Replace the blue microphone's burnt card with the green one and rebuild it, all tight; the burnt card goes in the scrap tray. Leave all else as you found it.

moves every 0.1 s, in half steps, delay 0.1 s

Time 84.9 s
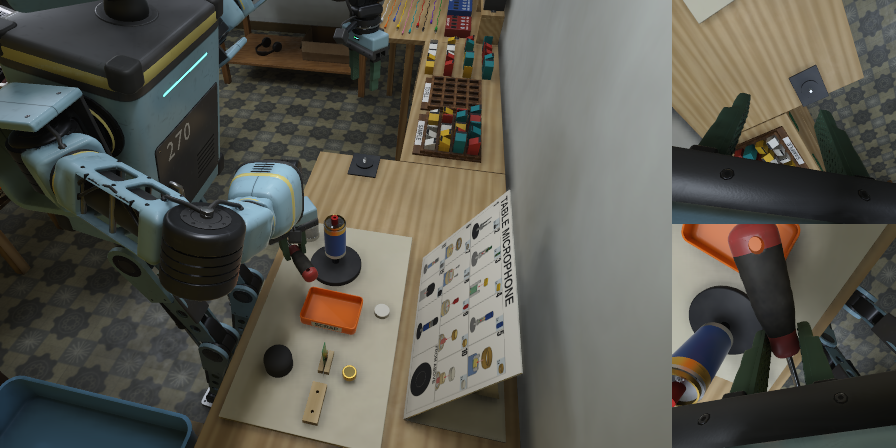C545 R478681417504600504421506439026e462598345 L515632504500600500439500579062e476574571

R538462552498410492500e524464544
R538462550498412492500e520472540
R538460550498412490500e516478538
R538462550498410490500e516480538 L502498498498500502500
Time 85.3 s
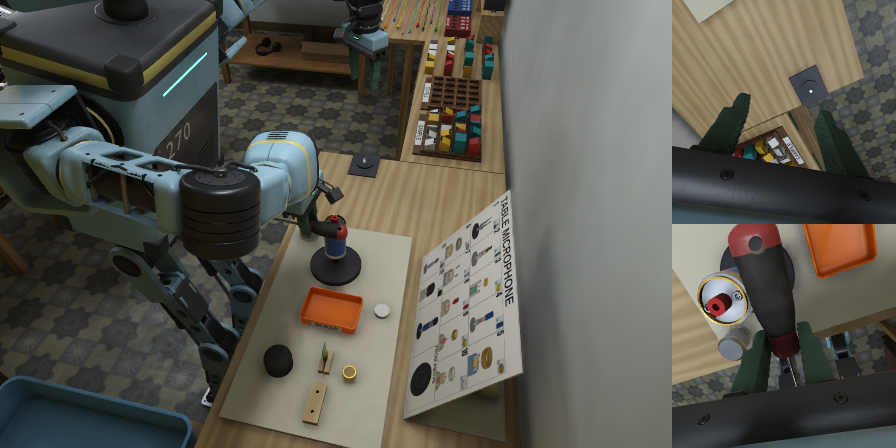C545 R486672428507599507478509403026e467591355 L515632504500600500439500579062e476574571

R538460552498410488500 L506490482486496514500
R536464552496412488500 L508484466476492528500
R538466552494412488500 L512474452468490536500
R538474556496416484500 L514470446462488542500
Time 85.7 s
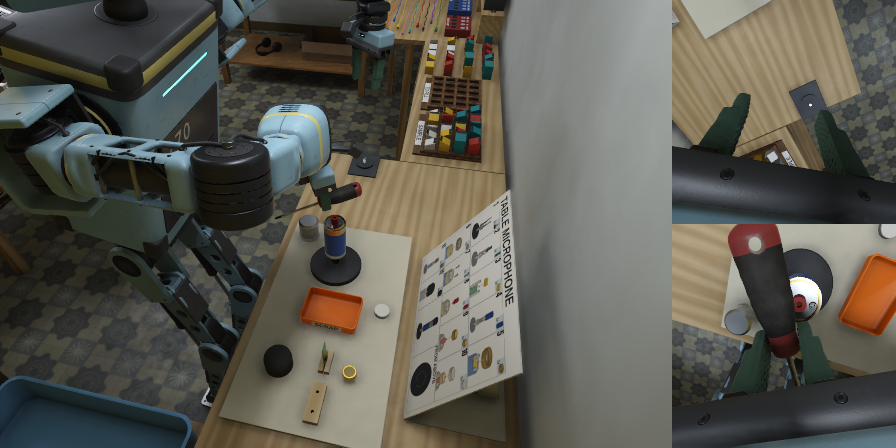C545 R494664440511599511545505411026e470588364 L517629499486598487436501577062e479575568

R540486568514444470500 L514474446458488544500
R542494578532474460500 L510478448460488542500
R540502580542490456500 L502490452470490532500
R536506580546498458500e504542500 L498502458480492522500e516514484
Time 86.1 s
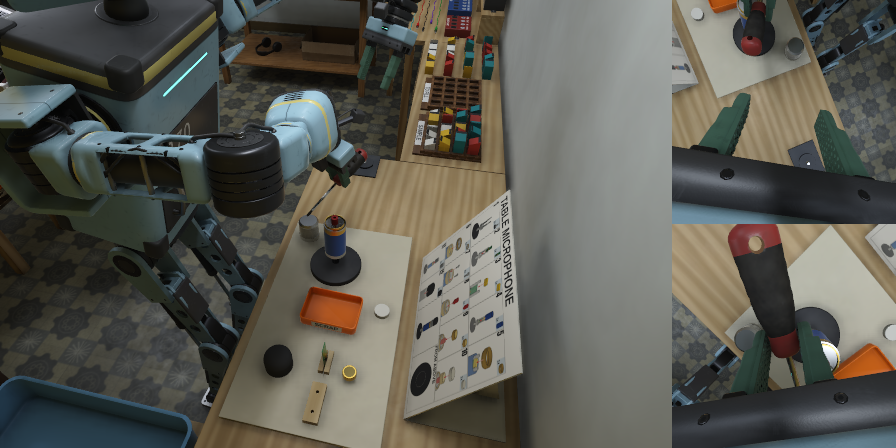C545 R502661453524594525573500431026e471590366 L519624489462584461429501571062e484579564

R528508574544500462500 L490524462488496514500e512512488
R522506562536498468500 L480546464494498506500
R514504540524500478500 L478552470
R504500516512500492500 L482540478
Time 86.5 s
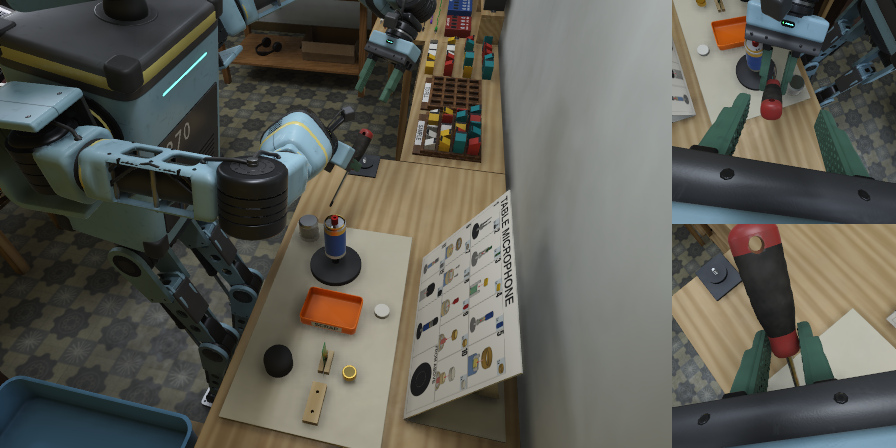C545 R509662470549570553574499433026e472606367 L517630479455574451426500568062e488584561

R498500504504500498500 L488524486
R500500500
hold
R500500498
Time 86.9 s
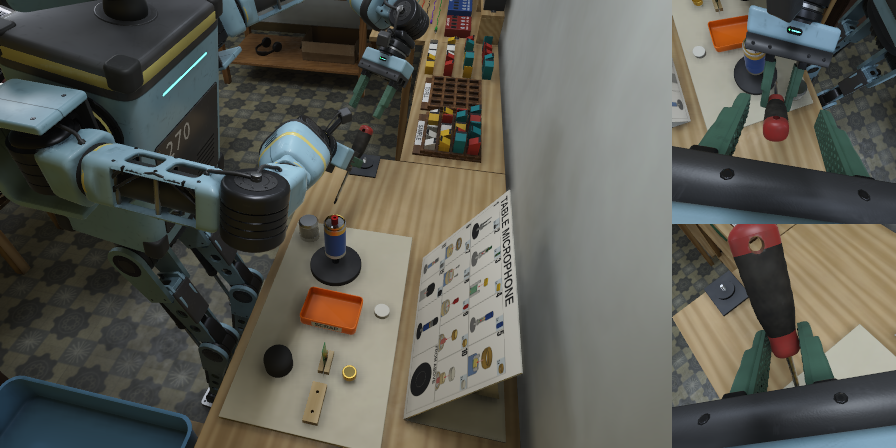C545 R509662471550567555574500432026e472607367 L515635476455574451426500568062e488585561

hold
L504512504502494502500
L508530508508486504500
L510546510510482506500
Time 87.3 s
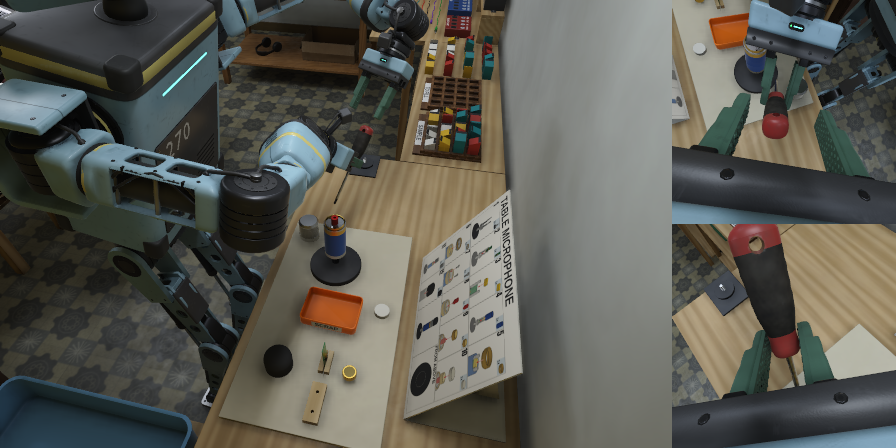C545 R509662471550567555574500432026e471607367 L515637477456575450424498565062e488585561

L510552508510480506500e502508500
L500558498508484504500e504508496
L486560482504494502500
L478554476
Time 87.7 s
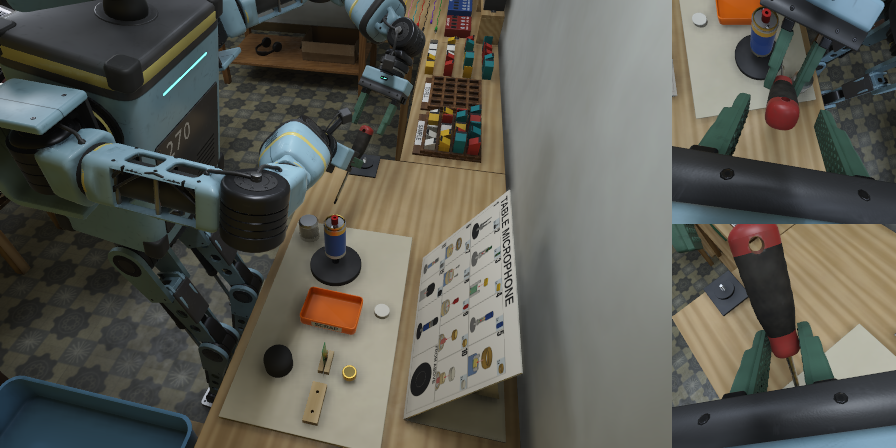C545 R509662471551567555574500432026e471606367 L515650477459576451417491555062e489588560

L480542478
L486528482
L490518488
L496508494
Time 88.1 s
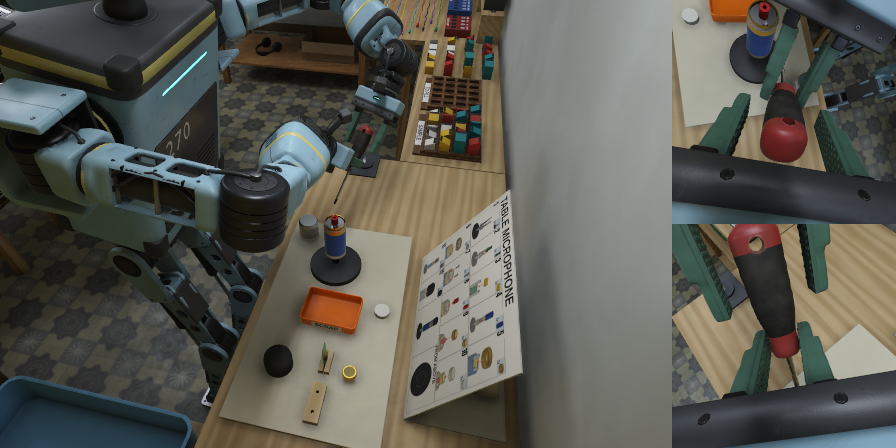C545 R509662471550567555574500432026e471607367 L512657473458576451417491555062e490591559

L498502498
hold
L500500500500500500460
L500500500500500500460
L500500500500500500460
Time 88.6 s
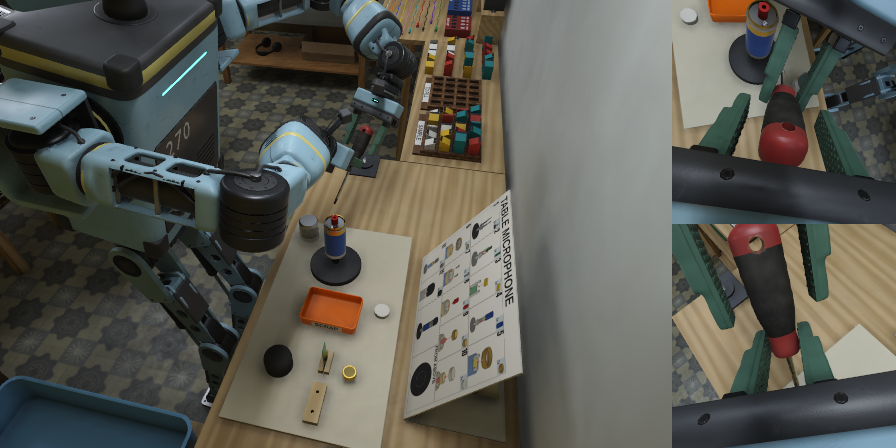C545 R509662471550567555574500432026e471606367 L511658472459577451417491555058e490591559

L500500500500500500460
L500500500500500500468
hold
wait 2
R500500500500500500524
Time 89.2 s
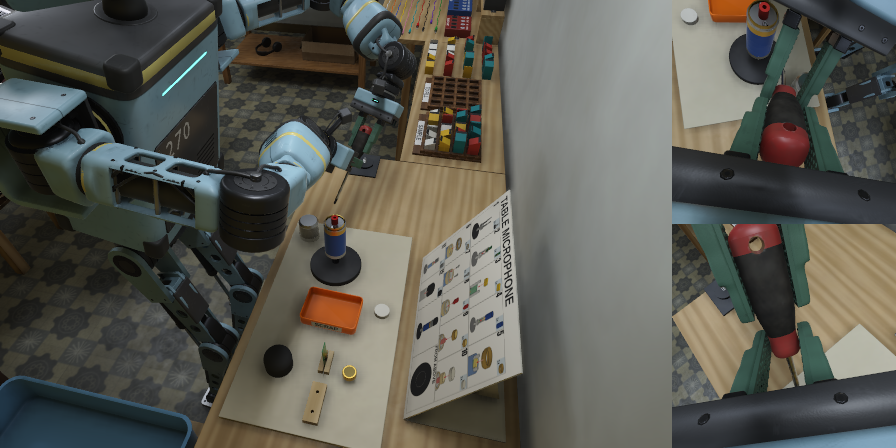C545 R509662471550567555574500432026e471606367 L511658472459577451417491555032e490591559

hold
hold
hold
R498496498
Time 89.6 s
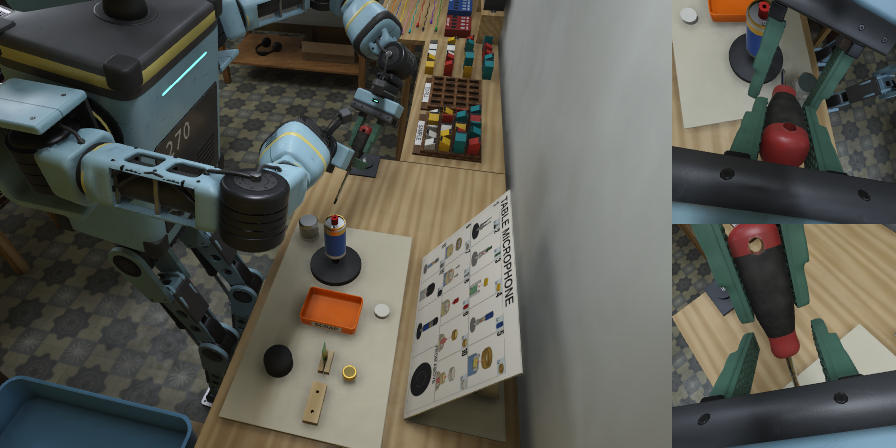C545 R509662471550567555574500432050e471606367 L511658472459577451417491555031e490591559

R486480484
R472464468500502502500
R458454446496504508500 L500498500
R448456426488510516500
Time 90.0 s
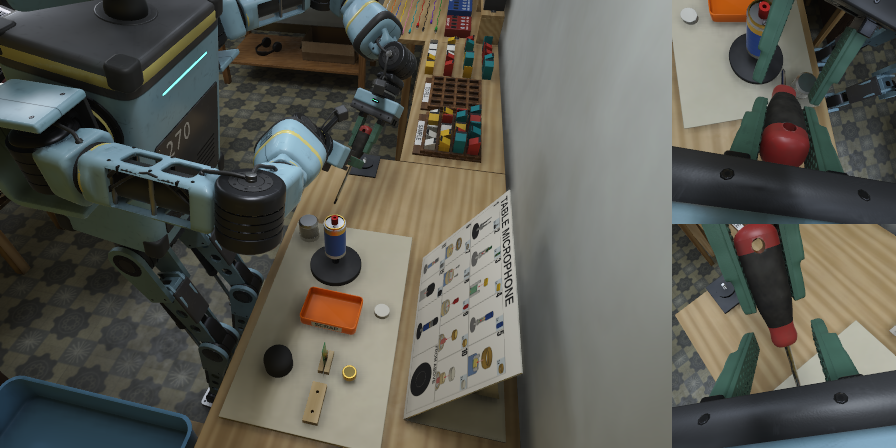C545 R506658467550567554573500432050e470604363 L512658473459577451417491555031e490591559

R444474408478518526500
R442492396470524536500
R442498392466528542500
R446500390468530540524 L498496498500504498500
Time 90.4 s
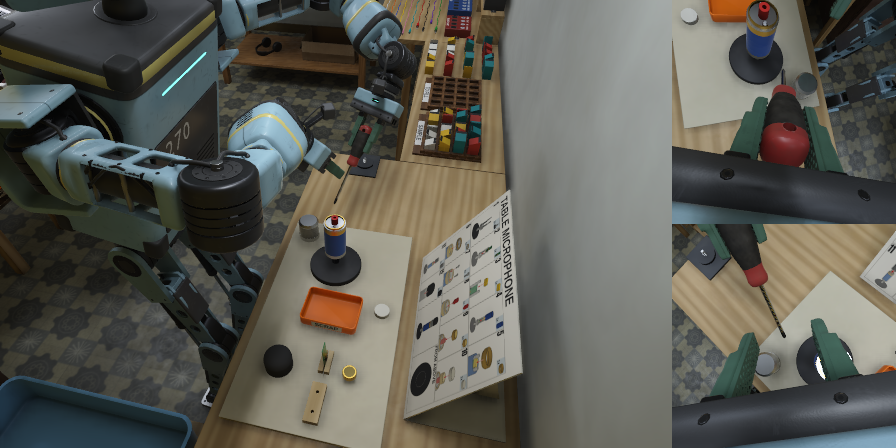C545 R493652445540585534562502422050e464586351 L512658473459577451417491555031e490591559

R452506390478536534500e468466456 L490484488504524486500
R456512388488542530500e458484442 L482472478508544472500e516462466
R460514386494546526500 L476464472510556464500e516450456
R464514388494546522500 L476456468510562462500e514446450
